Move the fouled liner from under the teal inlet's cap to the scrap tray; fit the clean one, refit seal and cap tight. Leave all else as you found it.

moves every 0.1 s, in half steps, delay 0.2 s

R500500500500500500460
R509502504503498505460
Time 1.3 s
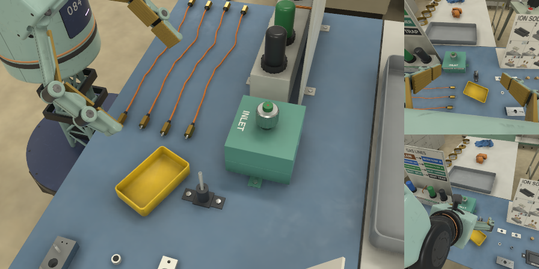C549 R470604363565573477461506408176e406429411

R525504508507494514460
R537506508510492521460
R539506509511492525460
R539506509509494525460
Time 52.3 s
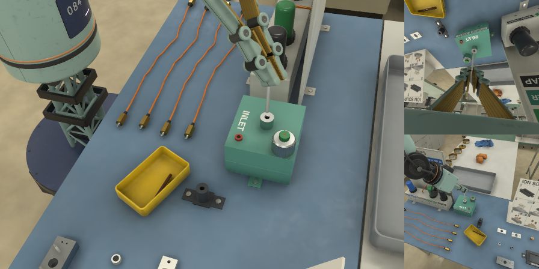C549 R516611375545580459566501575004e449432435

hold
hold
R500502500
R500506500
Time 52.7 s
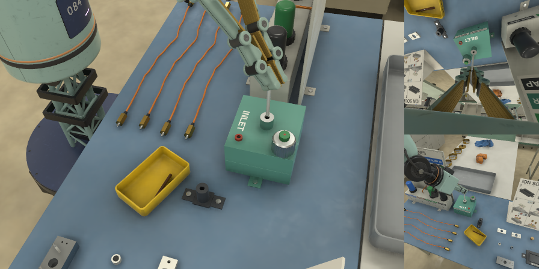C549 R516613375545580459566501575004e450433433

R500510500
R500510500
R500512502
R500516500
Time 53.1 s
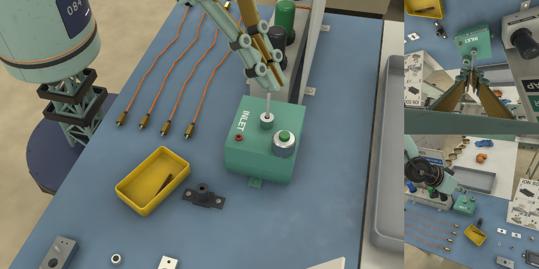C549 R516614375545579459566501575004e451434433

R500522500
R500528500
R500534500
R500538500
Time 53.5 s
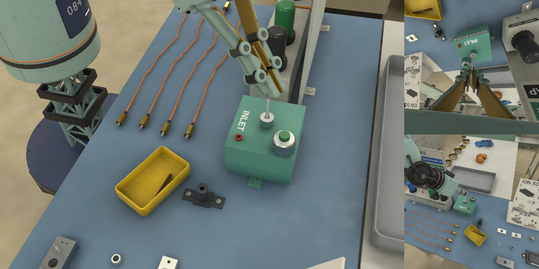C549 R516618375545580459566501575004e454436430

R500536500
R500532500
R498524500
R500520500
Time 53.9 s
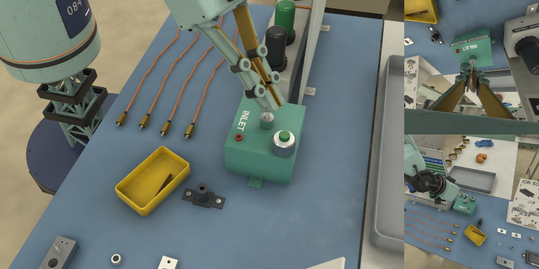C549 R516625375545580459566501575004e459443426

R500514500
R500508500
hold
hold
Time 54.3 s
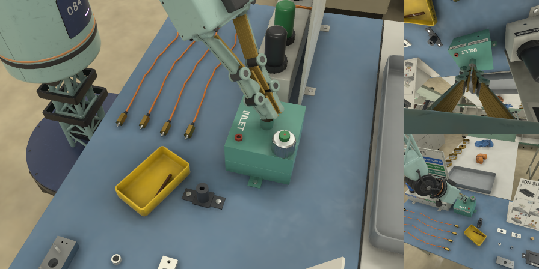C549 R516630375545579459566501575004e462446423

hold
R500502500500500500515
hold
hold
hold
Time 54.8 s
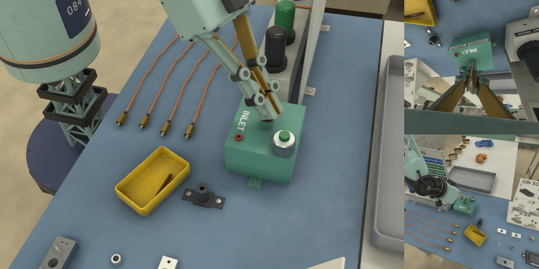C549 R516630375545579459566501575004e462446423

hold
hold
R498488500
R498468500
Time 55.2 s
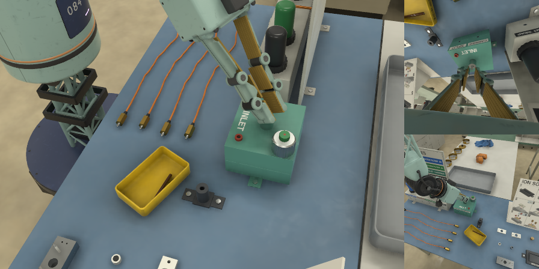C549 R516630375545580459566501575021e462447423

R481464492502502500500
R454480475502508500500
R442504466502510500500
R451520470500508500500
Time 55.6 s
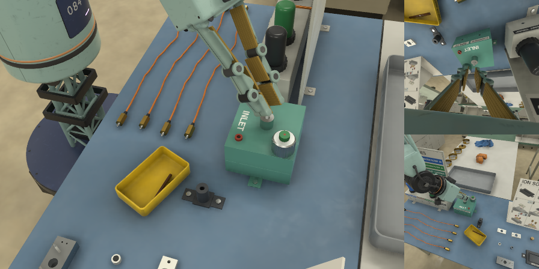C549 R513624373544580459567501574021e458442425

R468532480500506500500
R484538490
R495530497
R500514500
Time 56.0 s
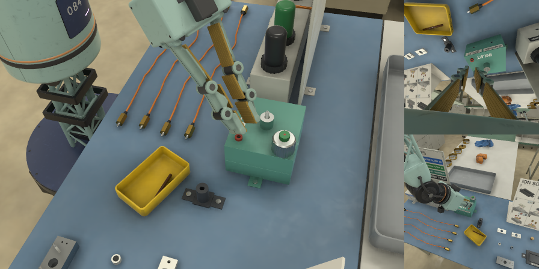C549 R503629368543580458571499570021e454444418

hold
hold
hold
R500508500
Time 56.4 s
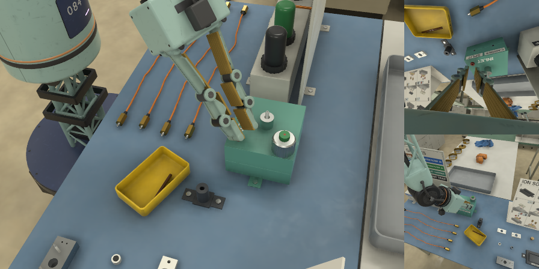C549 R503632368542580457571500570021e456448415

R500516500
R500518500
R500512500
R500506500
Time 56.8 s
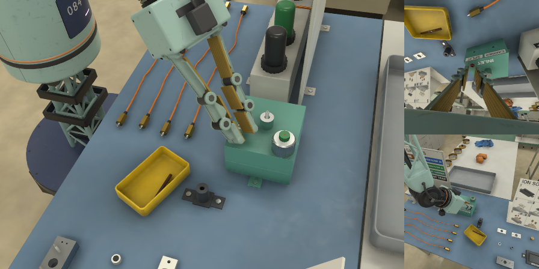C549 R503635368542580457571500570021e458449414

hold
hold
R500502500500500500490
R500502500500500500490
R500502500500500500490
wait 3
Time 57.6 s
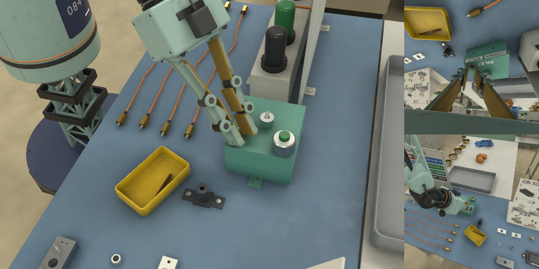C549 R503636368542580457571500570021e459451413

R500502500500500500490
hold
hold
hold
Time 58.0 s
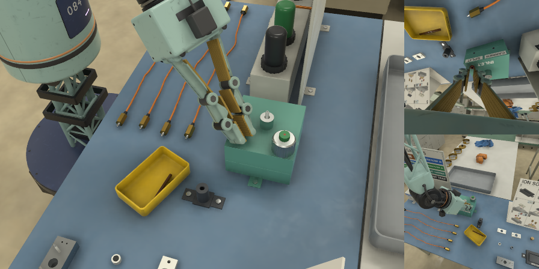C549 R503636368542580457571500570012e459451413

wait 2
R500482500
R502462500
R509444506
R522442511500498500500
R540458521500494500500
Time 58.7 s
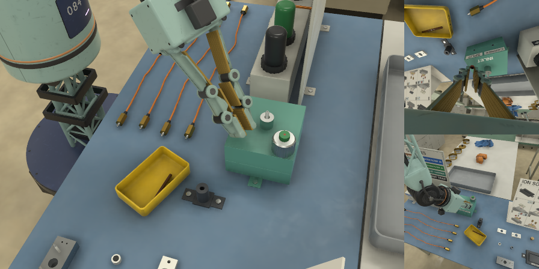C549 R503630368542580457571500570012e456447415

R553480527500490500500
R550498524500490500500
R531506517500494500500
R516514510
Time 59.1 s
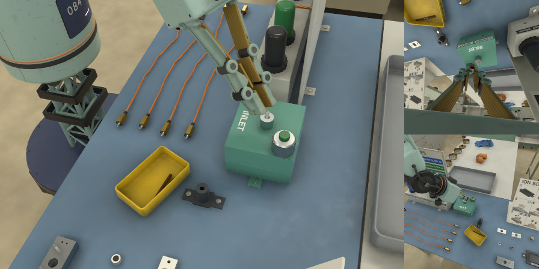C549 R513623373544580459568500574012e455440425

R507518504500498498500
R500512500
hold
hold
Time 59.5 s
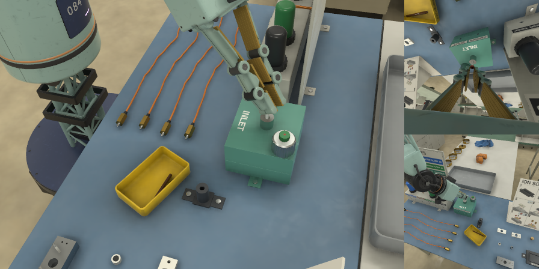C549 R516626375545580460566500575012e459442426

hold
R500502500
R500504500
R500506500
R500508500
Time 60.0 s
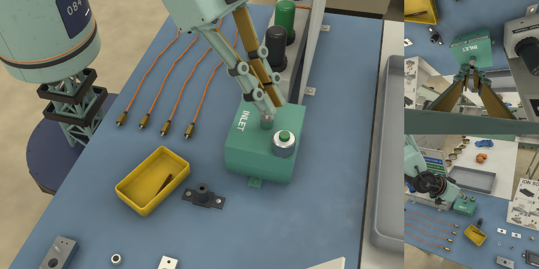C549 R516626375545580460566500575012e459443425

R500510500
R500510500
R500510500
R500510500
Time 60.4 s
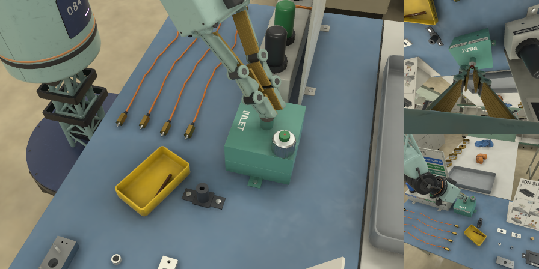C549 R516628375545580460566500575012e460444424

R500510500
R500508500
hold
hold
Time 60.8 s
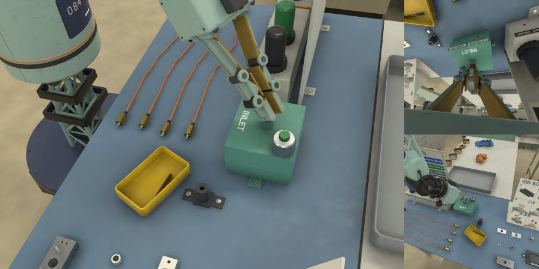C549 R516630375545580460566500575012e462446422

R500500500
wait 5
R500500500500500500509
hold
hold
hold
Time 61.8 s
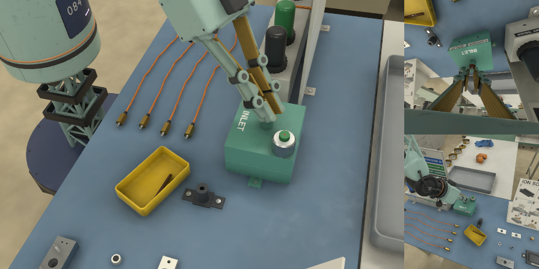C549 R516630375545580460566500575012e462447422

R500500500
hold
R500490500
R500472500
R500458498497494503500
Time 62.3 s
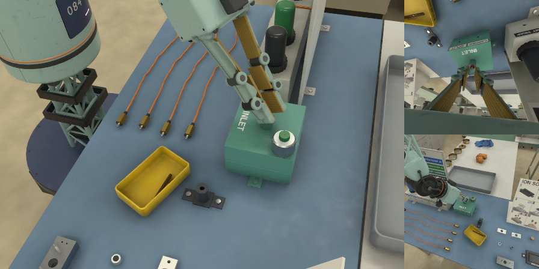C549 R516630375545580460566500575021e462446422

R504456491495484511500
R507468487491470523537
R507482487487456532500
R507494487484448535500
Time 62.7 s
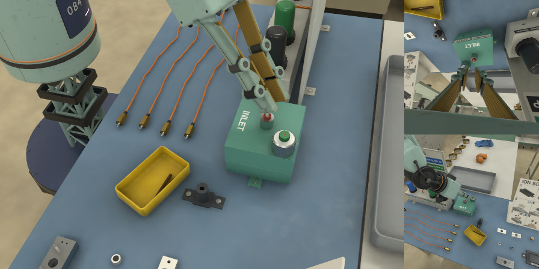C549 R516622373544581462559506581021e456440427

R505498487484444535500
R505498489487446532500
R504498491489450528500
R504500491492452527500
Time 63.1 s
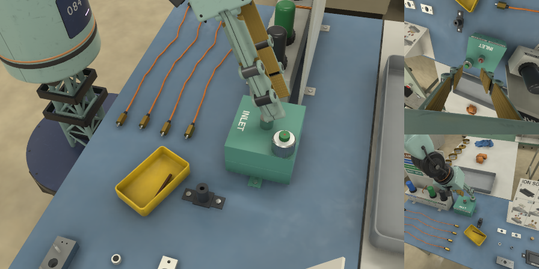C549 R518620371536587468518528594058e453437428

R504500491493448529500
R505500489493446529500
R505500489495450523500
R502500490498456520500
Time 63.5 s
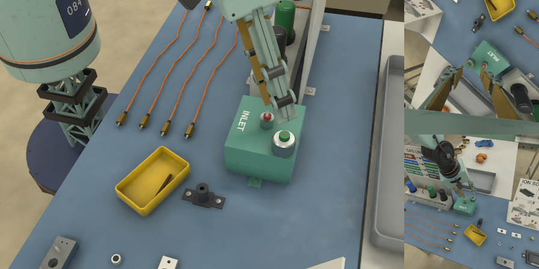C549 R519620369528593475473533591058e453438428

R502498492498456518500
R504500493499450520500
R504500491499442522500
R505502489501438523500
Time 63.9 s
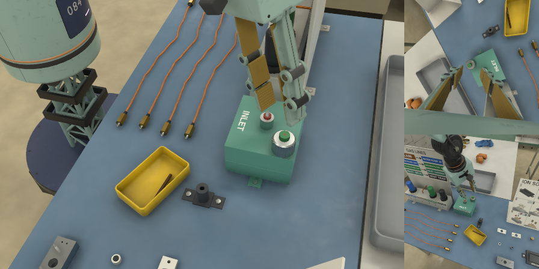C549 R519620367521596481438527574058e454439426

R504502491503438521500
R504502491506436520500
R504502491508436520500
R505504489508438518500
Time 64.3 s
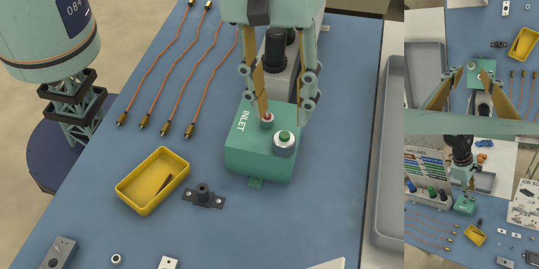C549 R520620365511599491407513536058e457443423

R505506489509444514500
R505516489506466508500
R505524487503488503500
R504520491
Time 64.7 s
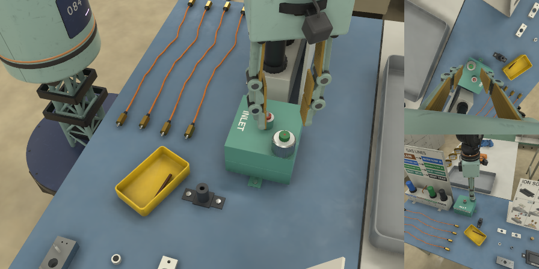C549 R521621363500600499400500492058e462449418

hold
hold
hold
hold
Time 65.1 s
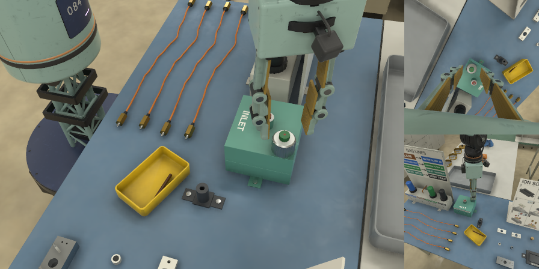C549 R522624361499600501401499490058e464453415

R500518500
R500534500
R500544500
R500542500
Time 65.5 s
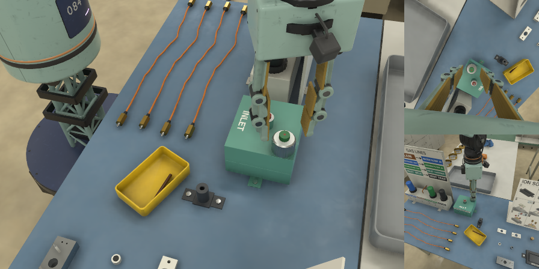C549 R522625361500600500400500490058e464454415

R500534500
R500522500
R500508500
hold
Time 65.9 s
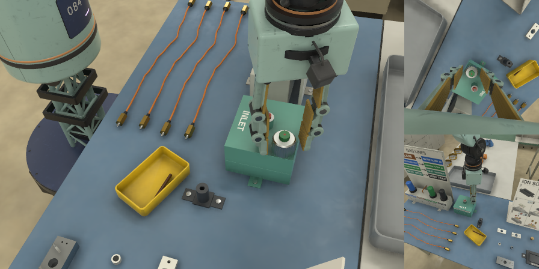C549 R522635361499600501400499490058e468459412

hold
R500500500498500500460
R500500500500500500460
R500500500500500500460
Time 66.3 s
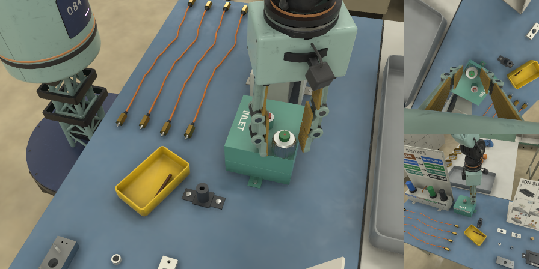C549 R522636361500600500400500490058e468459412

R498500498500500500460
R500500500500500500490
R500500500500500500490
R500500500500500500490
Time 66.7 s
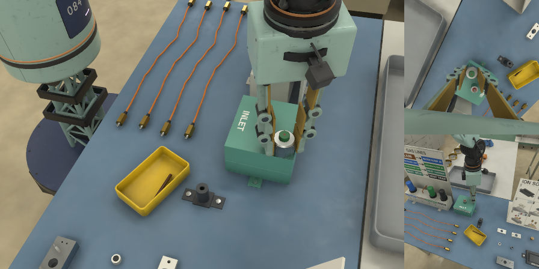C549 R522636361500600500400500490037e468459412

hold
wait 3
R500480500
R499456504
R492436517
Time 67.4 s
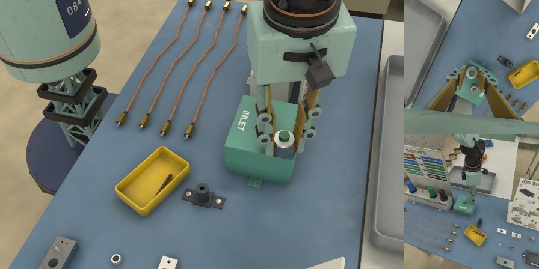C549 R522635361500600500400500490037e468459412

R487436532500498500500
R477458554502496502500
R475490564502496502500
R483520547
